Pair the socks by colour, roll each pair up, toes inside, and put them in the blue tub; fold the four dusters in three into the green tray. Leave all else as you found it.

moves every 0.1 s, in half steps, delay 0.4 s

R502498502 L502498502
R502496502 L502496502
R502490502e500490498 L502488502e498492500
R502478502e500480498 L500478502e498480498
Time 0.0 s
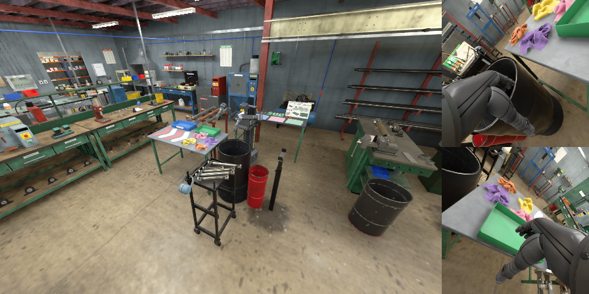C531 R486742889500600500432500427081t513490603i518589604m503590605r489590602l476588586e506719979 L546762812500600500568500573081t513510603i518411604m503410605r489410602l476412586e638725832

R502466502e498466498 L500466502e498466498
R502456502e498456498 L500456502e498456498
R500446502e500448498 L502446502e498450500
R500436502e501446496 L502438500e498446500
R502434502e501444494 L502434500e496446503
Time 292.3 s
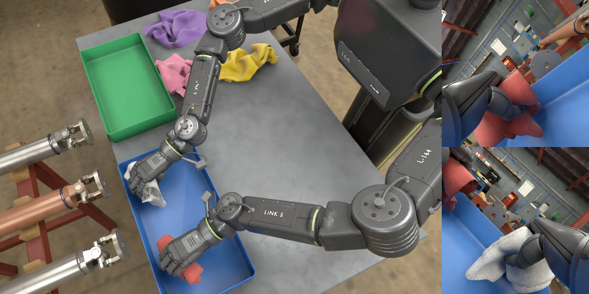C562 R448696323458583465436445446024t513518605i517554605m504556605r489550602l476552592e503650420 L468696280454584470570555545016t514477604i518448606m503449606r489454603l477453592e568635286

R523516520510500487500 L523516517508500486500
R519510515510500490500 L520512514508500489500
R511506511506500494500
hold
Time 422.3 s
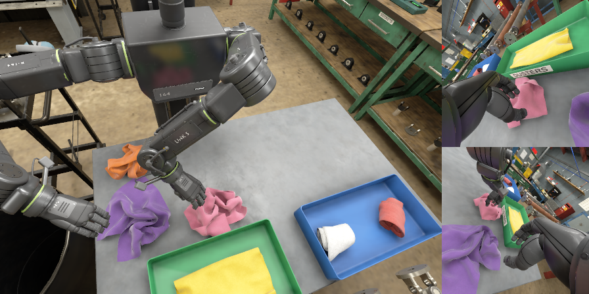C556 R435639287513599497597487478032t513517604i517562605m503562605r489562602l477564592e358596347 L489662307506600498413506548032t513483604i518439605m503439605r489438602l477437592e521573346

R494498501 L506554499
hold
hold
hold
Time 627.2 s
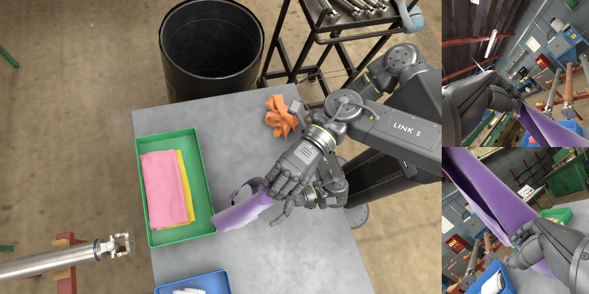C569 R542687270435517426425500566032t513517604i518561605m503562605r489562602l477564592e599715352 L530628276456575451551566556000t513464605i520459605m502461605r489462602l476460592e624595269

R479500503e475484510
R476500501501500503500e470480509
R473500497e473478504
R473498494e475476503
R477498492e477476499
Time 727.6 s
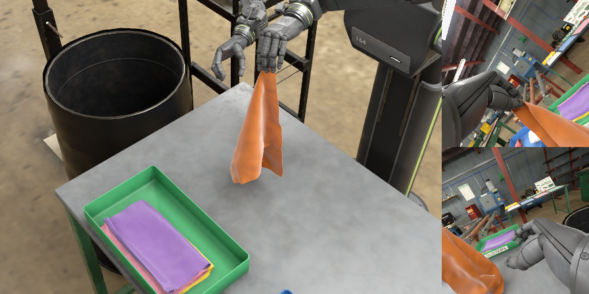C546 R505734537514538409402493482034t512516604i518563605m503563605r489563602l477565592e521705655 L522688487474579444561558554000t513465605i518455606m504460606r489462602l477460591e616645495

R521500465484514493500e482568453 L503462473485490497500
R520500466484514493500e486566451 L503466473485490497500
R519502469487512494500e489560453 L504470475486492496500
R513500479490508494500 L504480482489494497500
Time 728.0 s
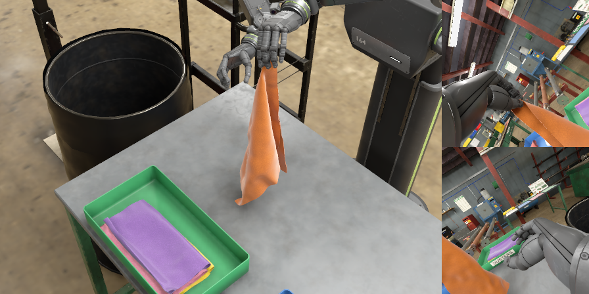C546 R508733530507527404400495492034t512516604i518563605m503563605r489563602l477565592e514709646 L522681481481573434559562552000t513465605i518455606m504460606r489462602l477460591e615644498

R508500491495504498500
R505498497
hold
R504498500
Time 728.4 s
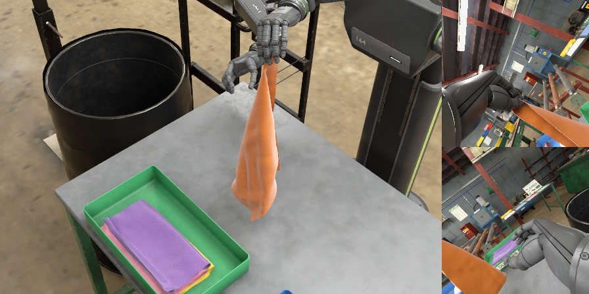C546 R511733524500519402400499500034t512516604i518563605m503563605r489563602l477565592e512720637 L522675476487568428557565550000t513465605i518455606m504460606r489462602l477460591e614644500

hold
hold
hold
R503498498
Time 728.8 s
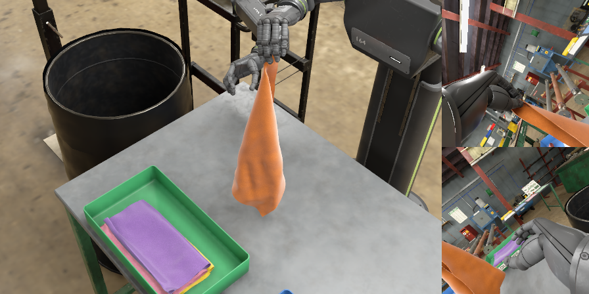C546 R512733523499517402400500501034t512516604i518563605m503563605r489563602l477565592e511723635 L522674475488566426557566549000t513465605i518455606m504460606r489462602l477460591e614644501

hold
hold
R504500500
hold
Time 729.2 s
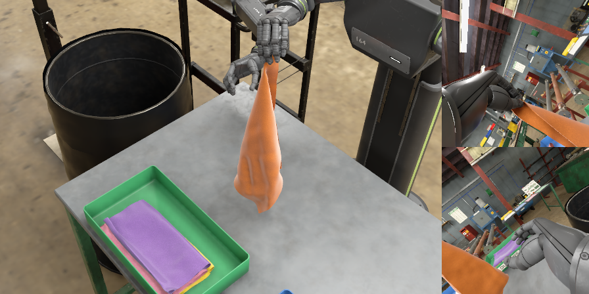C546 R512733523499517402400500501034t512516604i518563605m503563605r489563602l477565592e511723635 L522674475488566426557566549000t513465605i518455606m504460606r489462602l477460591e614644501

hold
hold
hold
hold
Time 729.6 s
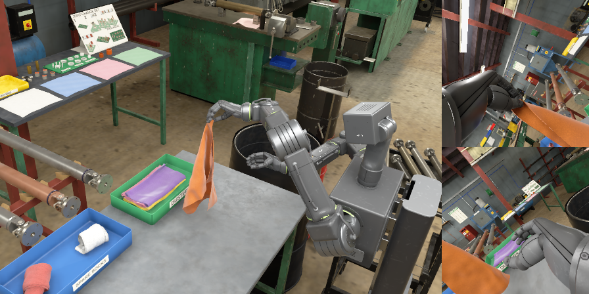C532 R547744608406517470470500595034t512516604i518563605m503563605r489563602l477565592e653734642 L504685583426566489565566461000t513465605i518455606m504460606r489462602l477460591e557655504

hold
hold
hold
hold
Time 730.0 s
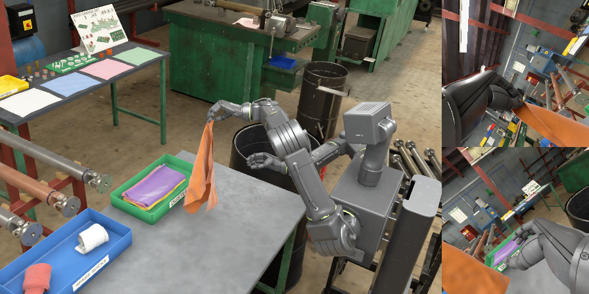C532 R547744608406517470470500595034t512516604i518563605m503563605r489563602l477565592e653734642 L504685583426566489565566461000t513465605i518455606m504460606r489462602l477460591e557655504

hold
hold
hold
hold
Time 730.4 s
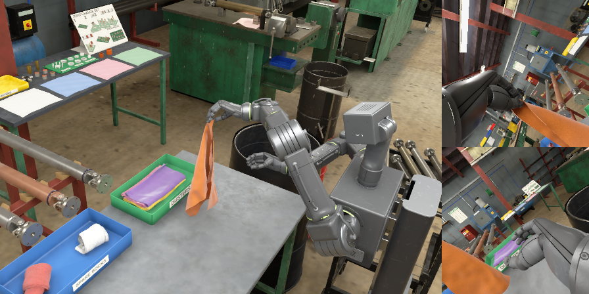C532 R547744608406517470470500595034t512516604i518563605m503563605r489563602l477565592e653734642 L504685583426566489565566461000t513465605i518455606m504460606r489462602l477460591e557655504

hold
hold
hold
hold
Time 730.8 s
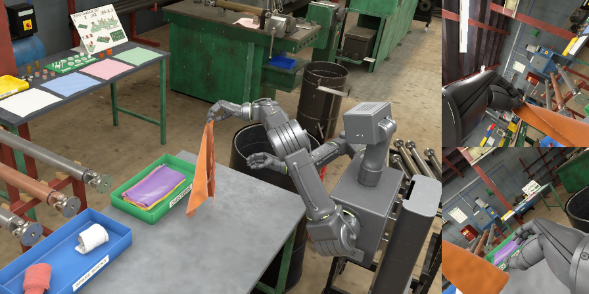C532 R547744608406517470470500595034t512516604i518563605m503563605r489563602l477565592e653734642 L504685583426566489565566461000t513465605i518455606m504460606r489462602l477460591e557655504

hold
hold
hold
hold
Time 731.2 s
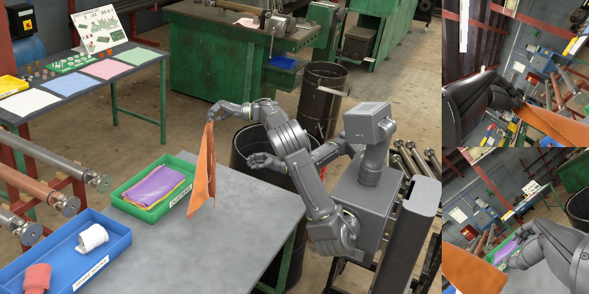C532 R547744608406517470470500595034t512516604i518563605m503563605r489563602l477565592e653734642 L504685583426566489565566461000t513465605i518455606m504460606r489462602l477460591e557655504

hold
hold
hold
hold
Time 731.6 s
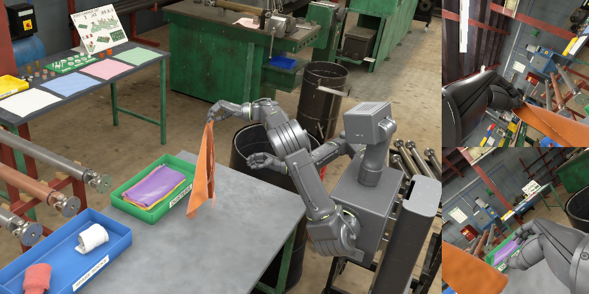C532 R547744608406517470470500595034t512516604i518563605m503563605r489563602l477565592e653734642 L504685583426566489565566461000t513465605i518455606m504460606r489462602l477460591e557655504

hold
hold
hold
hold
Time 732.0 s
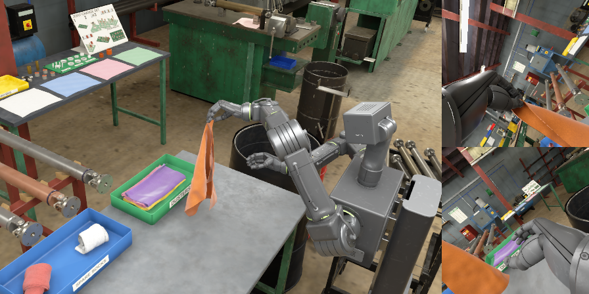C532 R547744608406517470470500595034t512516604i518563605m503563605r489563602l477565592e653734642 L504685583426566489565566461000t513465605i518455606m504460606r489462602l477460591e557655504

hold
hold
hold
hold
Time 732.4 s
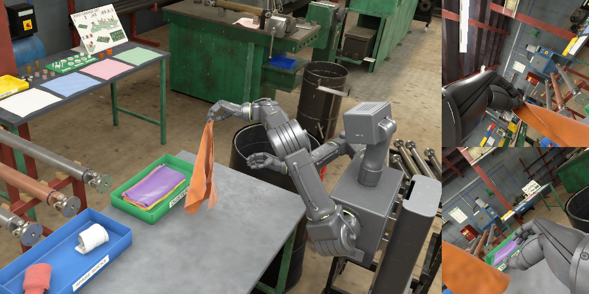C532 R547744608406517470470500595034t512516604i518563605m503563605r489563602l477565592e653734642 L504685583426566489565566461000t513465605i518455606m504460606r489462602l477460591e557655504

hold
hold
hold
hold
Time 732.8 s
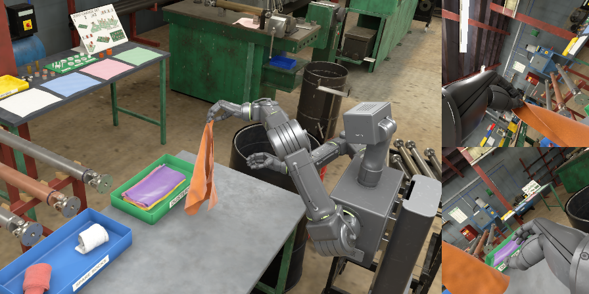C532 R547744608406517470470500595034t512516604i518563605m503563605r489563602l477565592e653734642 L504685583426566489565566461000t513465605i518455606m504460606r489462602l477460591e557655504

hold
hold
hold
hold
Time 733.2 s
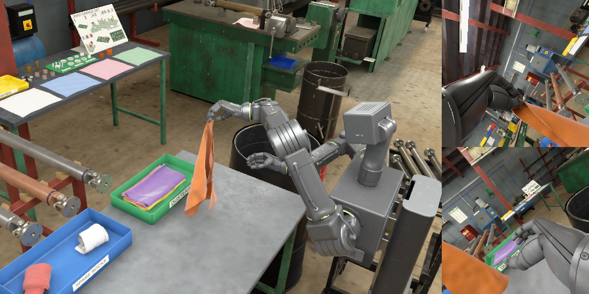C532 R547744608406517470470500595034t512516604i518563605m503563605r489563602l477565592e653734642 L504685583426566489565566461000t513465605i518455606m504460606r489462602l477460591e557655504

hold
hold
hold
hold
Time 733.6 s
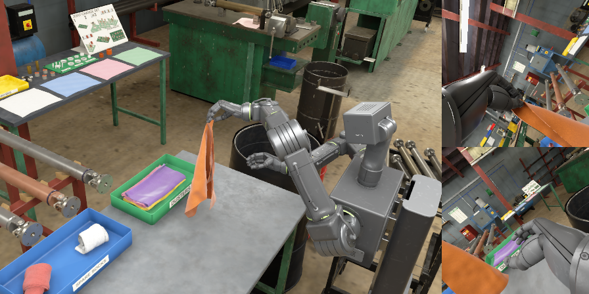C532 R547744608406517470470500595034t512516604i518563605m503563605r489563602l477565592e653734642 L504685583426566489565566461000t513465605i518455606m504460606r489462602l477460591e557655504

hold
hold
hold
R497496496499498504500e504512497 L505482495502504500500
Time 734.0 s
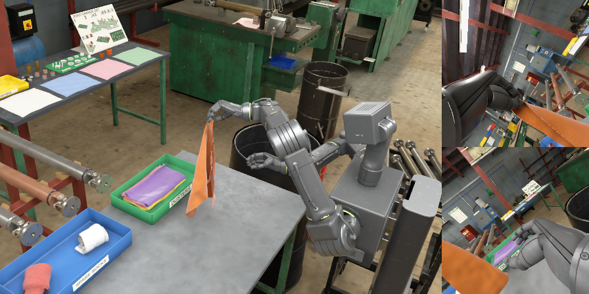C532 R547744608406517470470500595034t512516604i518563605m503563605r489563602l477565592e653734642 L504685583426566489565566461000t513465605i518455606m504460606r489462602l477460591e557655504

R495496497495496507500e507522493 L509468492504510499500
R493494497494494511500e512534489 L510452488504516501500
R493494497494492511500e516540487 L511446485504520501500
R491494496495492513500e513546485 L511442485504522501500
R489496496493492516500e510550482 L514436487504522499500
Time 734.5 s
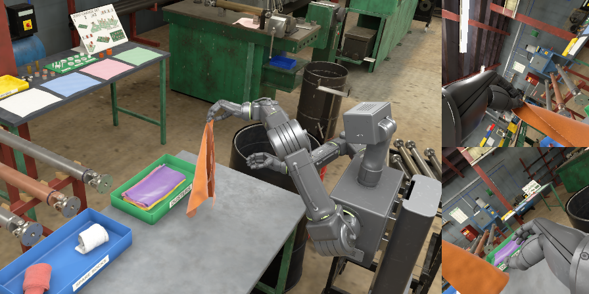C532 R546744608406516470469500595034t512516604i518563605m503563605r489563602l477565592e653735642 L505684583426567490564566460000t513465605i518455606m504460606r489462602l477460591e557655503

R487494497491490518500e510554478 L514432487504524499500
R488496500491490518500e513558473 L515428485506526501500e477502448
R489494498491490518500e510560469 L515426485506526501500e473508446
R489494498491490518500e508562468 L515424483506528501500e475508450
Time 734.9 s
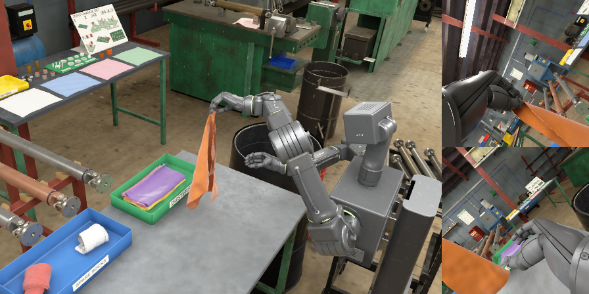C532 R544743607407507464464501593034t512516604i518563605m503563605r489563602l477565592e656743640 L507674582425566502558567454000t513465605i518455606m504460606r489462602l477460591e557652494

R487494498491490518500e505562464 L513422483506528501500e486504454
R487494498491490518500e500562461 L515420483506528501500e491502457
R487494498491490518500e497562458 L515420485506528501500e492502461
R487494497490490520500e493562456 L515420485506528501500e493504467
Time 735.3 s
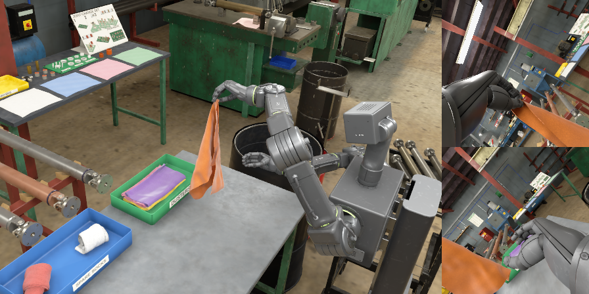C532 R543742607409497459459502591034t512516604i518563605m503563605r489563602l477565592e658750636 L509663581426566513552568448000t513465605i518455606m504460606r489462602l477460591e555651487

R487494498490490518500e491560455 L515422485506528501500e492504471
R487494498491490518500e488556453 L515424485506528501500e493506475
R487494498491490518500 L513428485507526503500
R489496498493492516500 L513432485507524503500
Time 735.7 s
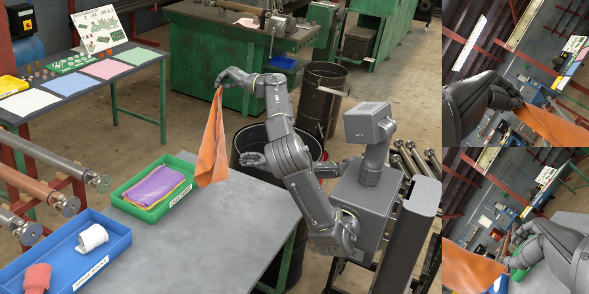C532 R540741607413485454453502588034t512516604i518563605m503563605r489563602l477565592e658760630 L511650579430566527543570443000t513465605i518455606m504460606r489462602l477460591e553652479

R489496498493492516500 L511436485506522501500
R491494498493492514500 L510440488506522501500
R491494498493492514500 L510446490504520501500
R493496497494494511500 L508454490504516501500
